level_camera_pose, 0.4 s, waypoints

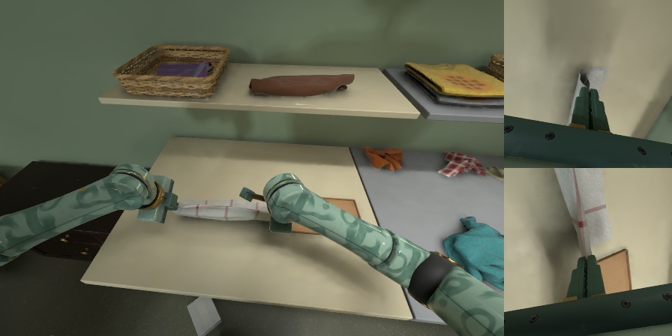R 72 494 296, 3 92 39, 9 -39 92, 2. L -233 495 325, 5 92 39, 9 -40 91, 2. Base. Head 6 46. Camera 1407, 0 72 70, 100 0 0
R518623324503592539509461592002 L442624331505592539509460591002 B500500500 E500500

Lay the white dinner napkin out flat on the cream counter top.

R517635314503591541509459591003 L441635321505591542509458590002
